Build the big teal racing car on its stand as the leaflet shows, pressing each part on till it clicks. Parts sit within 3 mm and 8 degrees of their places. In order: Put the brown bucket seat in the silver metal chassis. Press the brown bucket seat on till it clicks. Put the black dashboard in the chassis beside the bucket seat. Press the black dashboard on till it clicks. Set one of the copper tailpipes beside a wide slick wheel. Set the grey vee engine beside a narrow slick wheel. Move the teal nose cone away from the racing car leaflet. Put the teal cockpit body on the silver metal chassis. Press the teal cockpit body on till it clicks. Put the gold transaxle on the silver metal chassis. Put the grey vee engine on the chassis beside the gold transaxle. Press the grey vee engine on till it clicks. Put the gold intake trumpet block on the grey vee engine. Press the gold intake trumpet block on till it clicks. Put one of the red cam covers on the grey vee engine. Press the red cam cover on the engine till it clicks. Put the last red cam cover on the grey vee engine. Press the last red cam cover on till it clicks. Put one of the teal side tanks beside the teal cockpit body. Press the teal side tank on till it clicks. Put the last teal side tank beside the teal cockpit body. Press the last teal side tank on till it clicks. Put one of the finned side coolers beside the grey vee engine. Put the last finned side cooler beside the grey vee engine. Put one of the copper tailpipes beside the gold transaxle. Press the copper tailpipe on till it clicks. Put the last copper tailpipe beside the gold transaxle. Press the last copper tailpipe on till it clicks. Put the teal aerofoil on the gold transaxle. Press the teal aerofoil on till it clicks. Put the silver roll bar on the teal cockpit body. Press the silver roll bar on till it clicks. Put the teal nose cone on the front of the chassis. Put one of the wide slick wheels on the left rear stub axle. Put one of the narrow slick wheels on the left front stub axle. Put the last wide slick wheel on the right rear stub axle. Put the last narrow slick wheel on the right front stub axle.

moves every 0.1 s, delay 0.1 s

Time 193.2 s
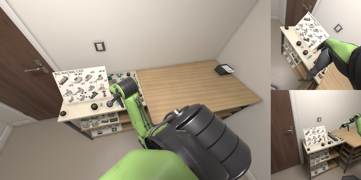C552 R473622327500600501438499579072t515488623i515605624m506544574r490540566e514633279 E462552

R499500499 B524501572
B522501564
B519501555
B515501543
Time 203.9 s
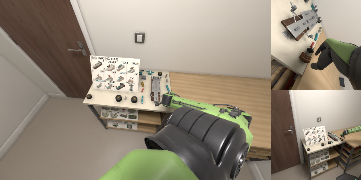C552 R572671352549587494512501599022t515521625i515573625m506544574r490540566e597597286 E462552

R499523500e500523500
R499517499e502518501
hold
hold
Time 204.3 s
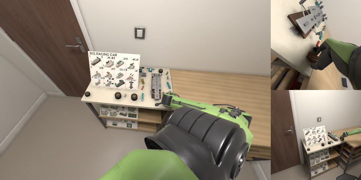C552 R571670352550587494512500599022t515521625i515573625m506544574r490540566e597597286 E462552

hold
hold
hold
Rt500507500i500495500
hold
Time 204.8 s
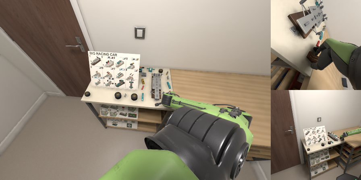C552 R571670352550587494512500599021t515522625i515572626m506544574r490540566e597597286 E462552

R500500500t500507500i500495500
Rt500506500i500494500
Rt500505500i500495500
Rt500501499i500498499
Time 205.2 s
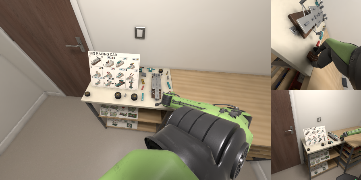C552 R572670352550587494512500599012t515529625i515567626m506544574r490540566e597597286 E462552

Rt501508497i501492497m500500499r500500499
Rt501515495i502484495m500500497r500500497
Rt502521493i503481494
Rt502520494i503481494m500500497r500500497
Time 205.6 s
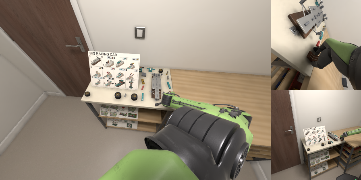C552 R571670352550587494512500599010t515530624i515565625m506544572r490540564e597597286 E462552

Rm500500497r500500497
Rm500500497
Rm500500497r500500497
hold
Rm500500497r500501497
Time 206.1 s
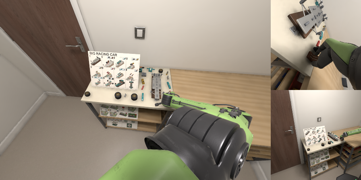C552 R572670352550587494512500599010t515530624i515565625m507544568r490540559e597597286 E462552

R500493500501500499500
R500482499503500497500
R502475503503497495500m500500497r500501498
R506476510502492493500
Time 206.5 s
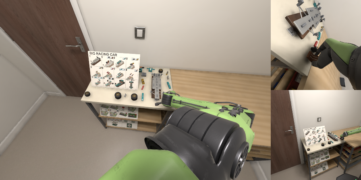C552 R572664352553585497510497599010t515530624i515565625m507544565r490542557e599592289 E462552

R509482517500488491500
R511488520498485490500
R511491522497484490500
R510492522497484490500
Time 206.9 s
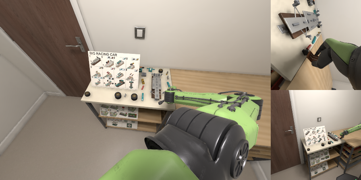C552 R577658361563577507490499599010t515530624i515565625m507544563r490542556e601581296 E462552

R509492522497484491500
R508492521497484491500
R506492521497484490500
R503492522496484491500
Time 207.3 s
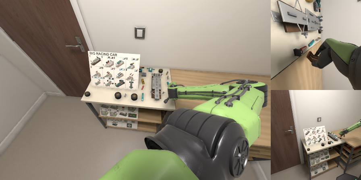C552 R580654370570568519468507594010t515530624i515565625m507544563r490542556e601572303 E462552

R501492523497484492500
R498492523496483493500
R494493523496483495500e492478519
R491494523496482496500e491479518
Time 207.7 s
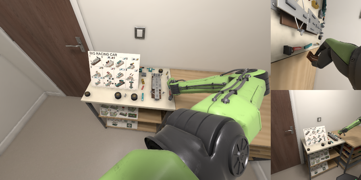C552 R580651380571562533447516583010t515530624i515565625m507544563r490542556e598563310 E462552

R487495523496482498500e491484515
R484496522496482500500
R480496519495482503500
R477496517495483505500
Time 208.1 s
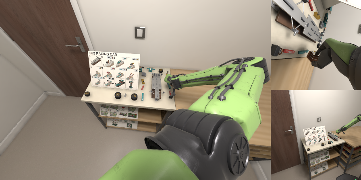C552 R573649390561565547427521566010t515530624i515565625m507544563r490542556e594557315 E462552

R475496514495483507500
R475495512495484509500
R475493509494485510500
R475492506494485510500
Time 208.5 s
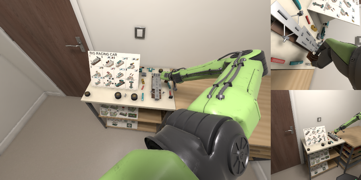C552 R562647395541574553412516545010t515530624i515565625m507544563r490542556e592553318 E462552

R475491503493485510500
R475489500493485510500
R478489498494487509500
R482489497495488508500
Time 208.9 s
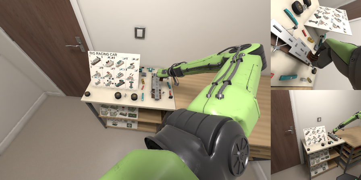C552 R551644395519583552403506525010t515530624i515565625m507544563r490542556e590550320 E462552

R487491497496491506500
R490493498497493505500
R494495498498496503500
hold
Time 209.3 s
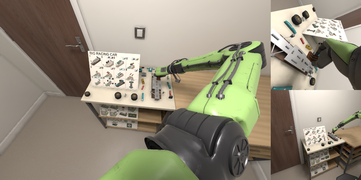C552 R546641394508587549401500515010t515530624i515565625m507544563r490542556e590549321 E462552

hold
hold
hold
R499502500e499502501
R499508500e499509501
